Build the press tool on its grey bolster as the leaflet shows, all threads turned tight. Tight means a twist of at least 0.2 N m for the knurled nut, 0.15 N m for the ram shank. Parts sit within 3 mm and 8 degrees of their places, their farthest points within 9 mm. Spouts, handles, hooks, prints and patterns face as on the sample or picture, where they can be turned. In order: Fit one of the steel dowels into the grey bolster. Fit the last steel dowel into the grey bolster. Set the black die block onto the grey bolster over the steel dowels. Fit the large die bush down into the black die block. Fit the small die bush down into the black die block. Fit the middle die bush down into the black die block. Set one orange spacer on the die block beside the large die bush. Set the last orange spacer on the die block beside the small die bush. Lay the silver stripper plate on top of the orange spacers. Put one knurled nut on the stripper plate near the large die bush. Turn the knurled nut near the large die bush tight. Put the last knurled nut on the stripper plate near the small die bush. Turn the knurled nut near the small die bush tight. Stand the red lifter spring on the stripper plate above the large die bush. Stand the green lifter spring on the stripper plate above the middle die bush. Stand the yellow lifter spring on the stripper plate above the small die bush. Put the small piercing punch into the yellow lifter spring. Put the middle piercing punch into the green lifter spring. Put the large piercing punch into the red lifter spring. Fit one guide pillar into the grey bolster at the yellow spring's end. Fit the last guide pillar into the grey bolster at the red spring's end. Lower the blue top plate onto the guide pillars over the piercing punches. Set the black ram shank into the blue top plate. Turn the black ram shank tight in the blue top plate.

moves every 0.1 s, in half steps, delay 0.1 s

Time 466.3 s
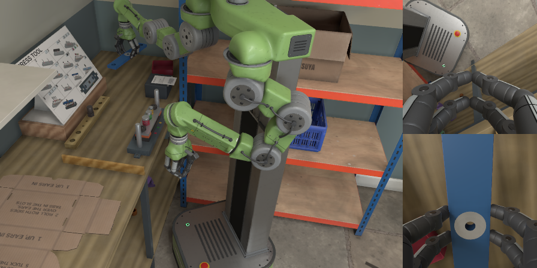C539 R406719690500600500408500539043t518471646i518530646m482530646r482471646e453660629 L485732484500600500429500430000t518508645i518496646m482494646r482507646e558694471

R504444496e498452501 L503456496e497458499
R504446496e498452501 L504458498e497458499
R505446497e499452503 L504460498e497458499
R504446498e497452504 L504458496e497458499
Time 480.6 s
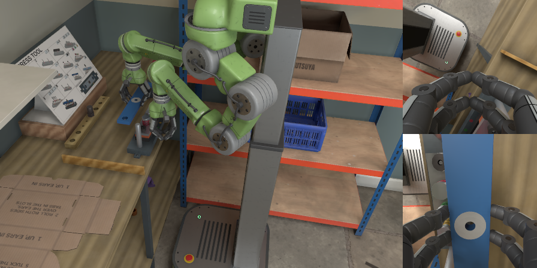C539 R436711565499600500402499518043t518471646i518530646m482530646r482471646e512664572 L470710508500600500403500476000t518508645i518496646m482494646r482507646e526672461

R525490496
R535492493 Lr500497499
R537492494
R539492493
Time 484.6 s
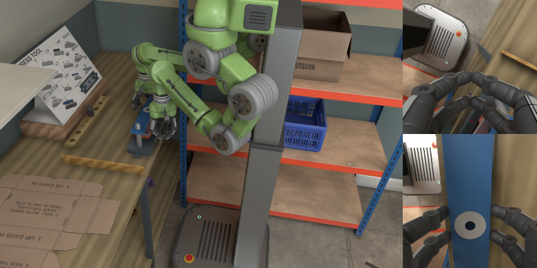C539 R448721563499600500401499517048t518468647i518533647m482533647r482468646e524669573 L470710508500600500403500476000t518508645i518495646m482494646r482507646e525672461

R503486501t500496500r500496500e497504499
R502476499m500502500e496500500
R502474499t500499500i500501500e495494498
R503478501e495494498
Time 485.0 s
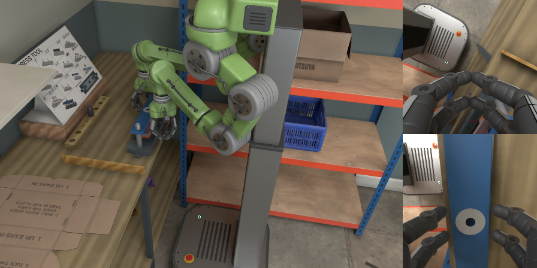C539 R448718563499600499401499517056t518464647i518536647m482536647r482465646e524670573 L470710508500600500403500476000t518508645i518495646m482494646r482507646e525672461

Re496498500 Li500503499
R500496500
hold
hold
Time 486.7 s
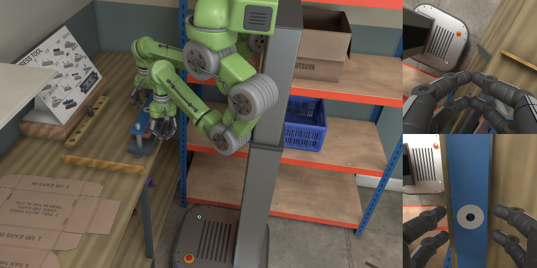C539 R449715563500600500401500517056t518464647i518536647m482536647r482464646e523669573 L470710508500600500403500476000t518508645i518495646m482494646r482507646e525672461

R456468516500522500500e448498495
R427480524502536499500t500505500i500495500m500495500r500505500e421494496
R406494531500544500500t500509498i500487497m500487497r500513497e409488498
R396508534500550500500t500502500i500498500m500498500r500502500
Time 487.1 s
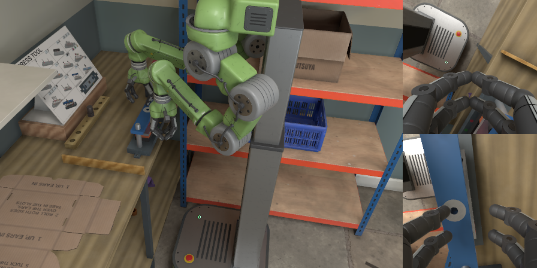C539 R437710567500600500406500535045t518470647i518531647m482530647r482470646e508667572 L470710508500600500403500475000t518508645i518495646m482494646r482507646e525672461

R394516535501552502500 Lr500497499
R394516535501550502500
R394516535501550502500
R394516535502552504500t500499500 Lm500503498
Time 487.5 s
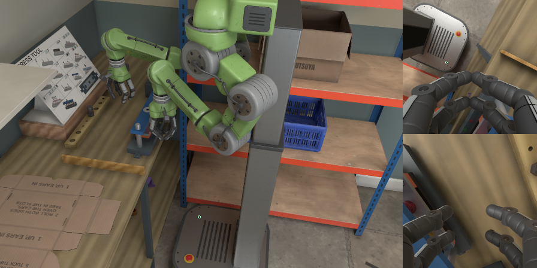C539 R414713574502600500425502567041t518471647i518529647m482529647r482471646e486663574 L470710508500600500403500476000t518508645i518495646m482494646r482507646e525672461

R394516535500552504500
R399518535500550504500
R414530529502542504500 Li500503499m500503499
R432544522502532504500
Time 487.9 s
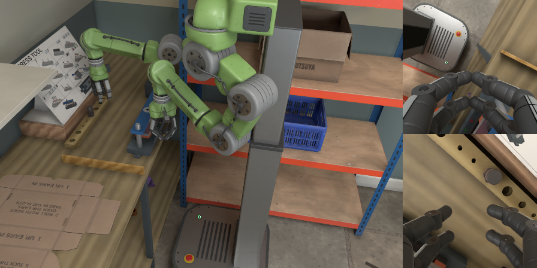C539 R392717581502600499455501589043t518471647i518529647m482529647r482471646e466656577 L470710508500600500403500476000t518508645i518495646m482494646r482507646e525672461

R462548513502518504500
R487540505501508506500
R501524502
R504508500501500502500
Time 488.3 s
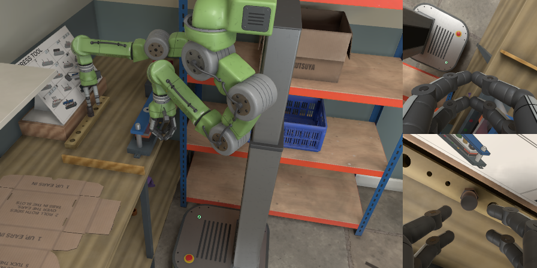C539 R385726584501600500466501594043t518471647i518529647m482529647r482471646e461655578 L470710508500600500403500476000t518508645i518495646m482494646r482507646e526672461

hold
Lr500496498
hold
hold
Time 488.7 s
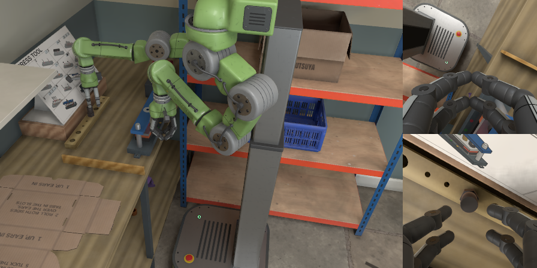C539 R385727584500600500466500594043t518471647i518529647m482529647r482471646e461656578 L470710508500600500403500476000t518508645i518495646m482494646r482507646e526672461

hold
R503498501
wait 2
R502516499t500503500i500497500m500497500r500503500e496494500
R501534497t500505500i500495500m500495500r500505500
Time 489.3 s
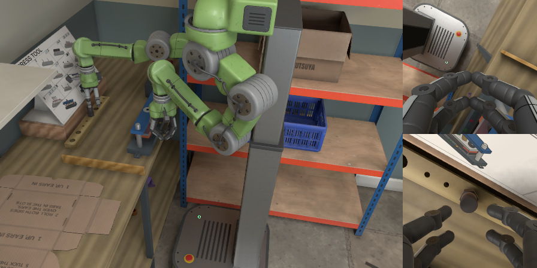C539 R385727584500600500466500594042t518471647i518529647m482529647r482471646e461656578 L470710508500600500403500476000t518508645i518495646m482494646r482507646e526672461

R502538499i500495500m500495500
R500532500t500505500i500495500m500495500r500505500 Li500504499
R503518501t500505500i500495500m500495500r500505500
Rt500505500i500495500m500495500r500505500 Lr500497499
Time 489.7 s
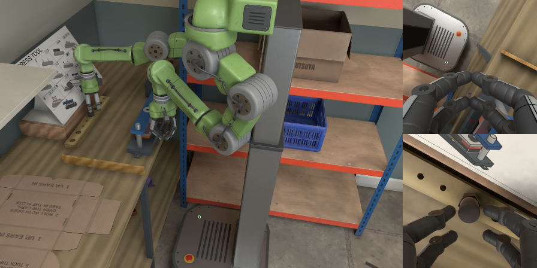C539 R385735584501600500466500594031t518477646i518523647m482523647r482477646e460657578 L470710508500600500403500476000t518508645i518495646m482494646r482507646e526672461

Rt500505500i500495500m500495500r500505500 Li500504498
Rt500505500i500495500m500495500r500505500
Rt500499500i500495500m500495500r500505500
Ri500500499m500495500r500505500
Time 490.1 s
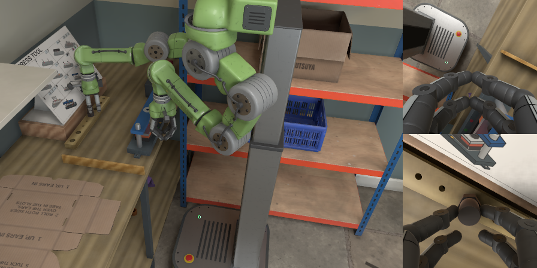C539 R385735584500600500466500594023t518481647i518520647m482518647r482482646e460657578 L470710508500600500403500476000t518508645i518496646m482494646r482507646e526672461

Ri500500499m500495500r500505500
Rm500495500r500505500
Rm500495500r500505500
R502498499m500495500r500505500
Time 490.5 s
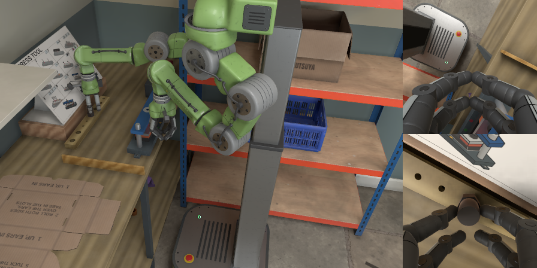C539 R385735584500600500466500594025t518479647i518520646m482512647r482488647e460657578 L470710508500600500403500476000t518508645i518496646m482494646r482507646e526672461

Rm500495500r500505500
Rm500495500r500505500
Rt500503499i500496499m500496498r500503498
Rt500510497i500487496m500489494r500511494
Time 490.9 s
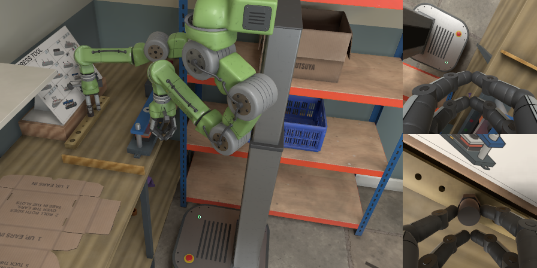C539 R385735584500600500466500594023t518480646i518519646m482506646r482493646e460657578 L470710508500600500403500476000t518508645i518496646m482494646r482507646e526672461

Rt500515494i500479492m500481489r500519489
Rt500516493i500477490m500480488r500521488
Rt500516494m500480489
Rr500520489 Lm500504498
R503496501
Li500503498
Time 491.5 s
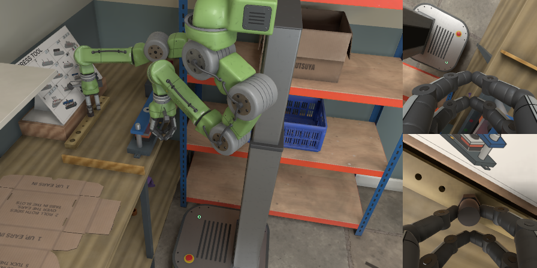C539 R385735584500600500466500594020t518482646i518518646m482505645r482495645e460657578 L470710508500600500403500476000t518508645i518496646m482494646r482507646e526672461

Lm500504499
hold
Li500503499
hold
R502492499e498486501
R502486499
R502480499
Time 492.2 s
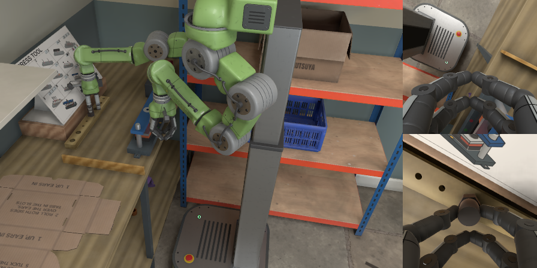C539 R385734584501600500466500594020t518482646i518518646m482505645r482495645e460656578 L470710508500600500403500475000t518508645i518495646m482494646r482507646e526672461

R503480501
R503482501
R503490501
hold
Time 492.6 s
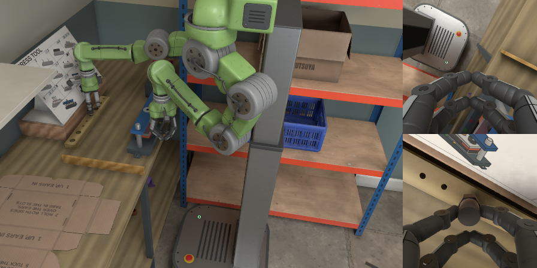C539 R385731584500600500466500594020t518482646i518518646m482505645r482495645e461655578 L470710508500600500403500476000t518508645i518495646m482494646r482507646e526672461

hold
Li500504498
hold
R504496498501498502500
R508492498499490503500 Lm500503498
R513488495498478501500
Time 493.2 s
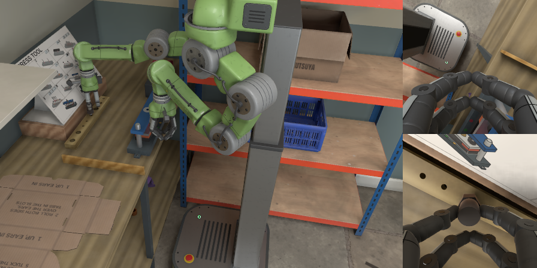C539 R385731584500600500464500593020t518482646i518518646m482505645r482495645e462655578 L470710508500600500403500476000t518508645i518495646m482494646r482507646e526672461

R519484493500460500500 Li500504499
R526482489500446500500
R532482488500438500500
R532482488500432500500
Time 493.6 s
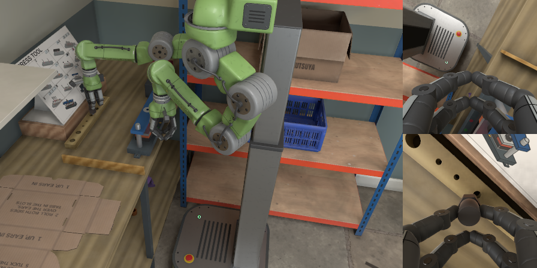C539 R389728582500600500437500578020t518482646i518518646m482505645r482495645e467658577 L470710508500600500403500476000t518508645i518495646m482494646r482507646e526672461

R532484488500432500500
R532484488500432500500
R532484488500432500500
R532484488500434500500
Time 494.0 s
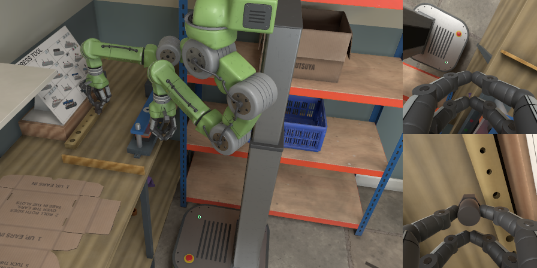C539 R395726580499600500410499543020t518482646i518518646m482505645r482495645e472661576 L470710508500600500403500476000t518508645i518496646m482494646r482507646e526672461

R532484488499434498500
R532482488499432498500e522516495
R532482488500432500500
R532484488500432500500 Lm500504499
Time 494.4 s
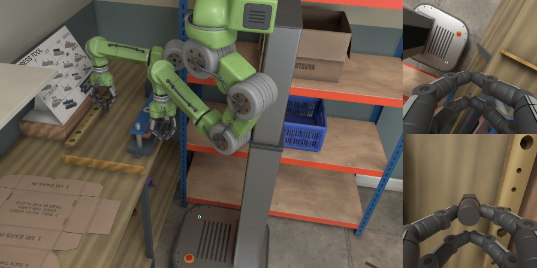C539 R402722577499600499401499488020t518482646i518518646m482505645r482495645e480665574 L470710508500600500403500476000t518508645i518496646m482494646r482507646e526672461

R532482488500432500500
R532482488502432499500
R530480489502432499500
R530480489501432497500
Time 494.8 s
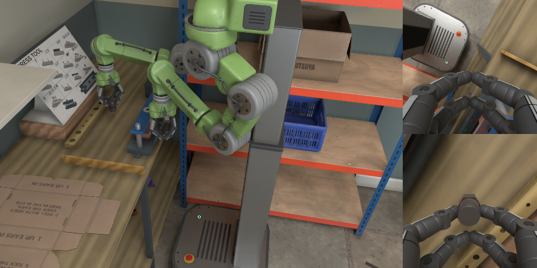C539 R409719574499600500419499441020t518482646i518518646m482505645r482495645e486667573 L470710508500600500403500476000t518508645i518496646m482494646r482507646e526672461

R530480489499432498500
R530480489500432500500
R530480489500432500500 Li500503498
R530478489501432497500
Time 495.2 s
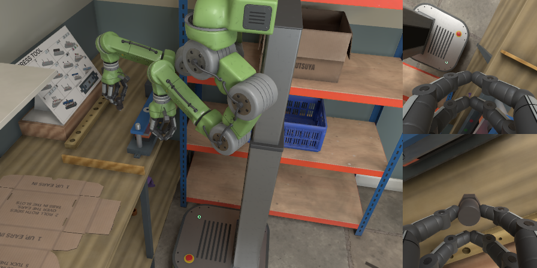C539 R414715572499600500453500412020t518482646i518518646m482505645r482495645e490668573 L470710508500600500403500476000t518508645i518496646m482494646r482507646e526672461

R531480491501432497500
R531482491500432500500
R532484488500432500500
R534484487501432497500e526492498
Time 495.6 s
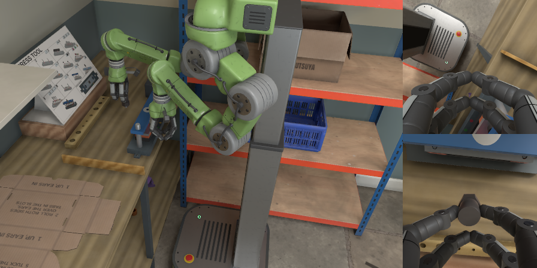C539 R421711570499600500508501400020t518482646i518518646m482505645r482495645e496670572 L470710508500600500403500476000t518508645i518495646m482494646r482507646e525672461

R535486489501432497500e529482499 Le500500500
R535488489499432498500
R535490489500432500500
R535490489500432500500
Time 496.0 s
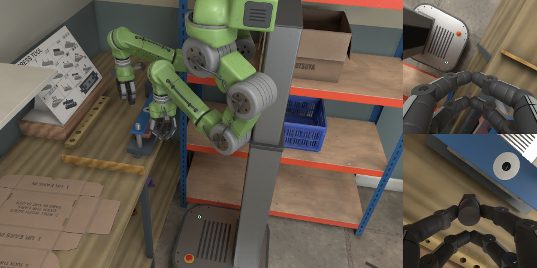C539 R427709567500600500550501414020t518482646i518518646m482505645r482495645e501668572 L470710508500600500403500476000t518508645i518495646m482494646r482507646e525672461

R536490488502432499500
R536490488502432499500
R536492488499434498500
R536494488499434498500
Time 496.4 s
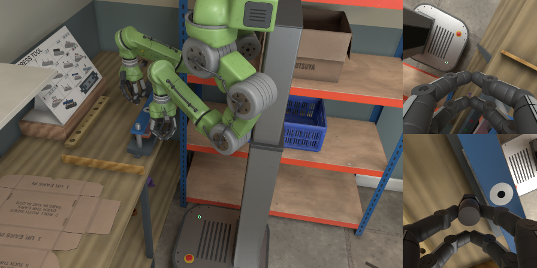C539 R435707564499600501589501455020t518482646i518518646m482505645r482495645e509670571 L470710508500600500403500476000t518508645i518495646m482494646r482507646e525672461

R536494488500434500500 Li500504499
R536494488500432500500
R536494488502432499500
R536496488502432499500
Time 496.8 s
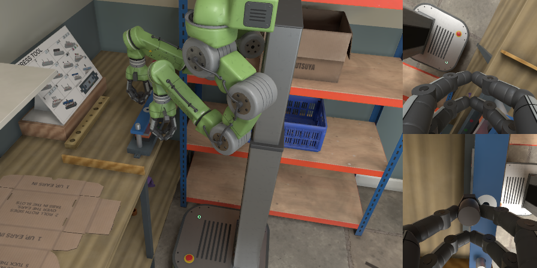C539 R442706562499600500600501496020t518482646i518518646m482505645r482495645e514672572 L470710508500600500403500476000t518508645i518495646m482494646r482507646e525672461

R535496489500436500500
R531498491499440498500
R523504492499456498500
R513512495500476500500
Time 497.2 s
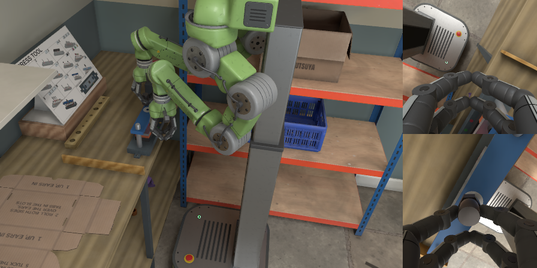C539 R449705560499600500590501543020t518482646i518518646m482505645r482495645e520671572 L470710508500600500403500476000t518508645i518495646m482494646r482507646e525672461

R505508497500490500500
R502502499
hold
hold
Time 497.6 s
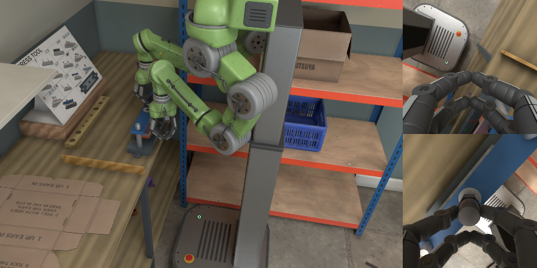C539 R451707559499600499585501553020t518482646i518518646m482505645r482495645e521673572 L470710508500600500403500476000t518508645i518495646m482494646r482507646e525672461

hold
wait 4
R500500500 Lm500503498
hold
hold
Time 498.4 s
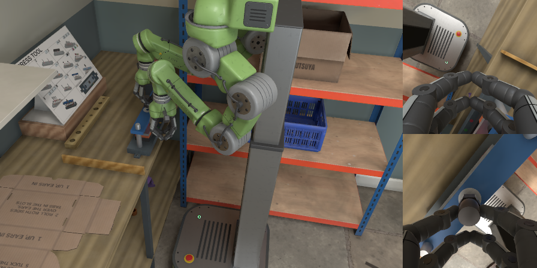C539 R451707559500600499585501553020t518482646i518518646m482505645r482495645e521673572 L470710508500600500403500476000t518508645i518495646m482494646r482507646e525672461

hold
R503502501
R503506501501500502500
R503506501e505504502
R502504499e505498502
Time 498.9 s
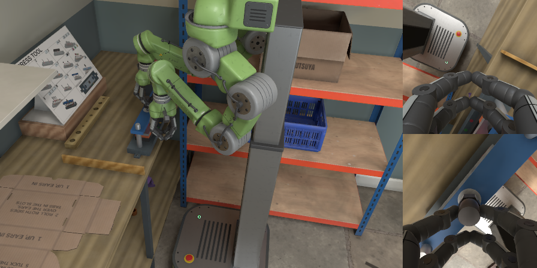C539 R451709559499600500585501553020t518482646i518518646m482505645r482495645e522674573 L470710508500600500403500476000t518508645i518495646m482494646r482507646e525672461

R502504499e503496501
R502504499e503498501
R503504501e503498501
R503504501e503498501
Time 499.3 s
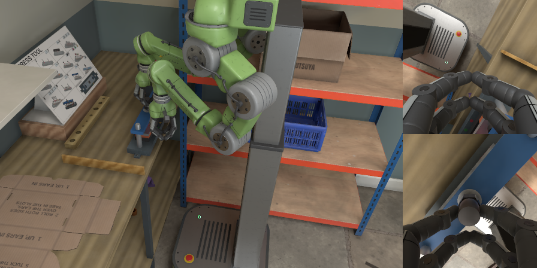C539 R451710559499600500585501553020t518482646i518518646m482505645r482495645e522674573 L470710508500600500403500475000t518508645i518495646m482494646r482507646e525672461

Re502498499
hold
hold
R500498500t500514494i500480491m500482490r500518490
R500498500501500497500i500481492m500483491r500517491 Lm500504499
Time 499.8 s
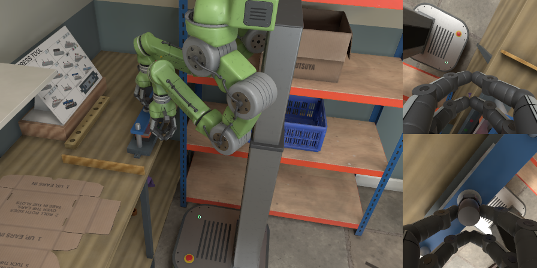C539 R451710559499600500585501553020t518482646i518517646m482505645r482495645e523673573 L470710508500600500403500475000t518508645i518495646m482494646r482507646e526672461

R500500500t500513495i500482493m500484492r500516492
R500502500500504500500t500512495
R499502498500518500500i500483494m500485493r500515493
R496502497500538500500t500511496 Li500503498
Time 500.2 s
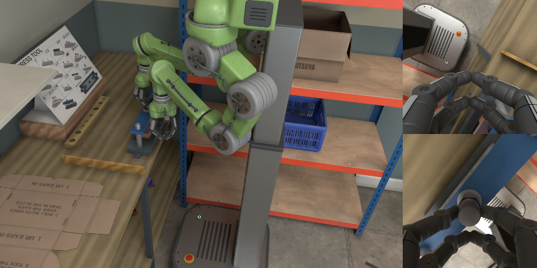C539 R451710559500600500588500548020t518482646i518518646m482505645r482494645e522673573 L470710508500600500403500476000t518508645i518495646m482494646r482507646e526672461

R489502497500570500500
R485500497500598500500
R484502499500612500500
R484502504500616500500
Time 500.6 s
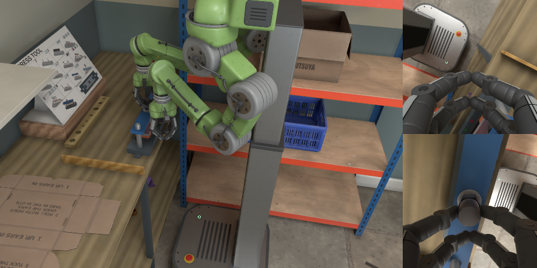C539 R448710558500600500600500496020t518482646i518518646m482505646r482494645e521670572 L470710508500600500403500476000t518508645i518495646m482494646r482507646e526672461

R484500508498616501500e488492499
R486502512498614501500e488504499
R489502514500614500500e491504500
R492500515500614500500e494500501
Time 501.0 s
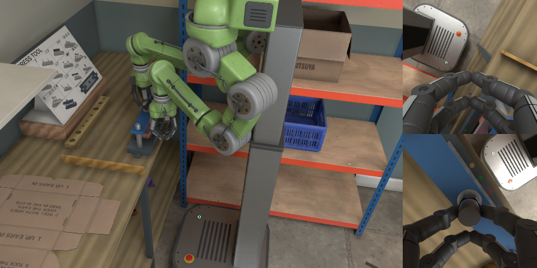C539 R444710560500600500555500416020t518482646i518518646m482505646r482494645e518667572 L470710508500600500403500476000t518508645i518495646m482494646r482507646e526672461

R494500519501616502500e498502501
R498502519501616502500e501504502
R503502519500614500500e505502502
R507500519498614501500e508500503
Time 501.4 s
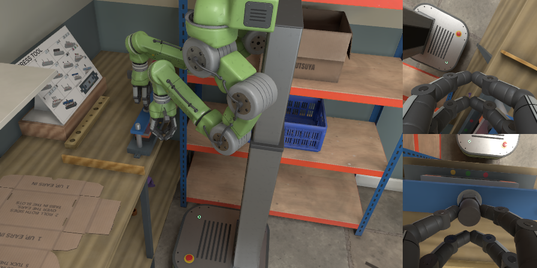C539 R444710564500600500483500401020t518482646i518518646m482505646r482494645e518667572 L470710508500600500403500476000t518508645i518495646m482494646r482507646e525672461

R511500517500614500500e513502502 Li500504499
R515502515500614500500e513504502
R515502512500614500500e514504502
R518500509500616500500e517502502
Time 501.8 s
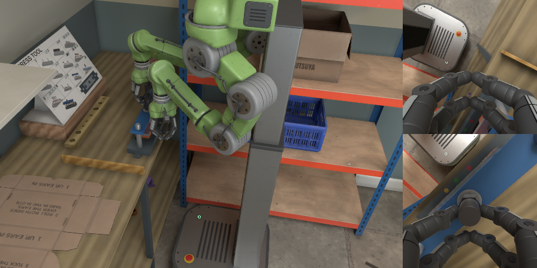C539 R446711567500600500410500456020t518482646i518518646m482505646r482494645e520668573 L470710508500600500403500476000t518508645i518495646m482494646r482507646e525672461

R520500503500616500500e519502502
R521502501500614500500e519502502
R519502497500614500500e517502502
R519500493500616500500e514502502
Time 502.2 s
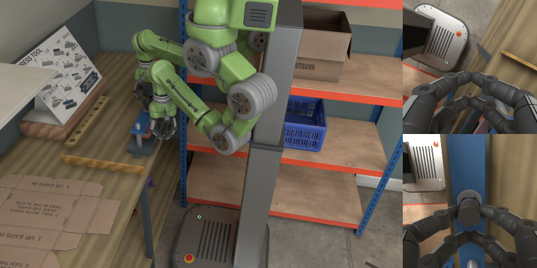C539 R450711567500600500404500529020t518482646i518518646m482505646r482494645e523668573 L470710508500600500403500476000t518508645i518495646m482494646r482507646e525672461

R517500489500616500500e512502501
R513502486500614500500e510502502
R510502484500614500500e507498501
R507500483500606500500e503498501
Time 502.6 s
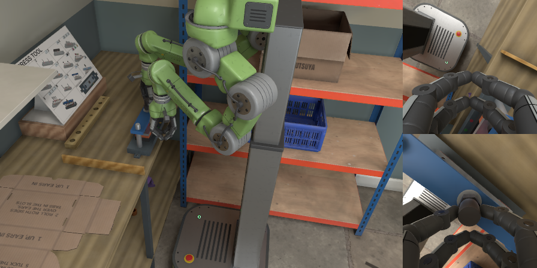C539 R452711565500600500458499591020t518482646i518518646m482505646r482494645e526668573 L470710508500600500403500476000t518508645i518495646m482494646r482507646e525672461

R503500489500568500500
R503500496498526501500
R502500499
R502500499500500500500
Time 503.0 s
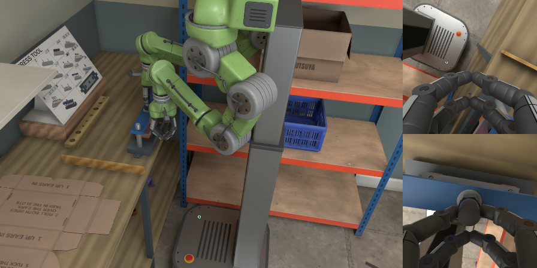C539 R453711563499600500498500600020t518482646i518518646m482505646r482494645e527668573 L470710508500600500403500476000t518508645i518495646m482494646r482507646e525672461

hold
hold
R501502502499492498500t500508497i500487495m500489495r500511495
R501502502499486498500t500503499i500496498m500496498r500504498
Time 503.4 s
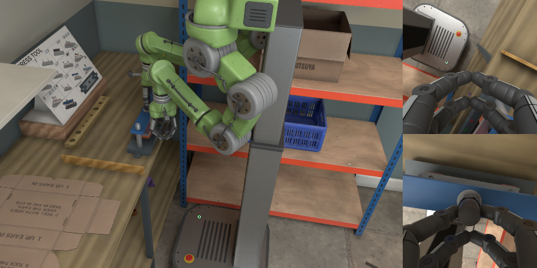C539 R453711563499600500497500600020t518482646i518518646m482505646r482494645e527668573 L470710508500600500403500476000t518508645i518495646m482494646r482507646e525672461

R502502504500478500500t500499500i500501500m500501500r500499500
R501502506500466500500t500499500i500501500m500501500r500499500
R498500510500434500500t500498500i500501500m500502500r500498500
R494500514500404500500t500498500i500502500m500502500r500498500
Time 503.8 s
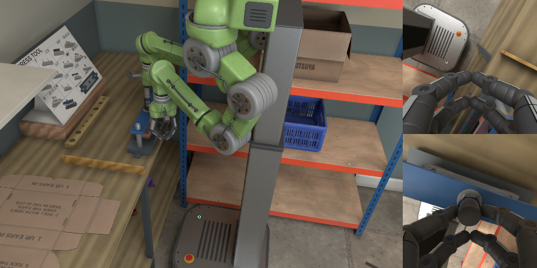C539 R453711564500600500467500594025t518480646i518520646m482507646r482492646e526669573 L470710508500600500403500476000t518508645i518495646m482494646r482507646e525672461

R489500514500390500500t500494500i500505500m500507500r500493500e488510499
R489498513500386500500t500496500i500505500m500513500r500487500e488500499
R487498509500386500500t500499500i500502500m500513500e488498499
R483500507501386502500t500502500i500499500r500491500e486498498
